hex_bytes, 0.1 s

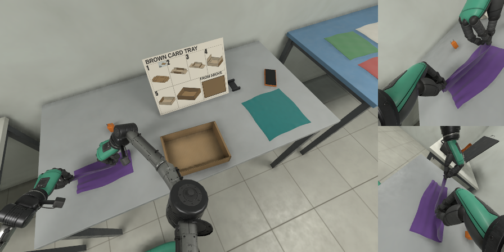R -353 712 254, -8 100 -2, -96 -8 -28, 0, tips 13 39 124, 21 45 124, 3 48 126, -13 47 122, -27 49 109. L -518 710 182, -3 98 21, 13 21 -97, 0, tips 15 -46 124, 22 -51 126, 4 -48 125, -13 -47 121, -28 -49 109. Base. Camera 1601, -3 86 51, 100 4 0

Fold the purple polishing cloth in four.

8247FF82C8017FF7EFFE980080080080080080080080080080080080080080080080783182C8227F17F8FFF800800800800800800800800800800800800800800800800800800
